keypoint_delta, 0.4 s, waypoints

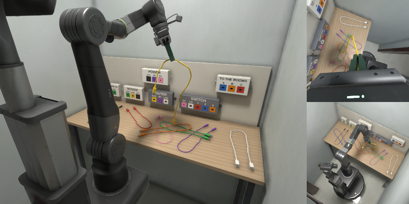R 82 126 794, 35 91 -22, -10 -19 -98, 4. Base. Camera 555, -1 39 92, 100 2 0

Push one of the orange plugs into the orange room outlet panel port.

R504510488486496463477496474 B500500500
